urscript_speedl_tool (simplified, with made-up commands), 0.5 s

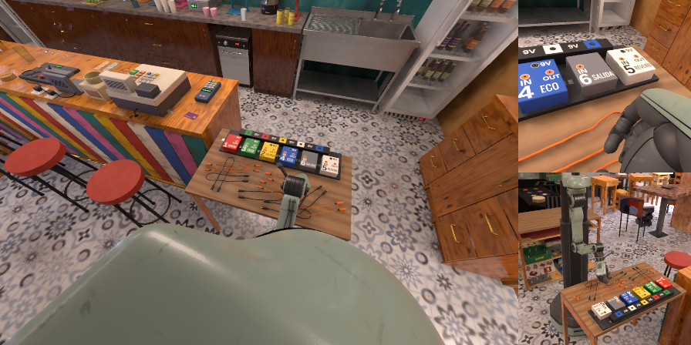R 147 746 418, -33 91 27, 88 19 45, 11, tips 22 35 129, 24 78 130, 8 52 90, -14 48 80. Base. Head 38 57. Camera 817, 0 83 55, 100 0 0

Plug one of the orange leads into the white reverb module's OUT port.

speedl(in_tool([0.127, -0.056, 0.083, -0.16, 0.01, -0.48]), a=5)
rq_move(230)
set_thumb([0.000, 0.000, 0.000])
set_index([0.000, 0.000, 0.000])
set_middle([0.000, 0.000, 0.000])
set_ring([0.000, 0.000, 0.000])
set_base([0.000, 0.000, 0.000])
set_head([0.00, 0.00])
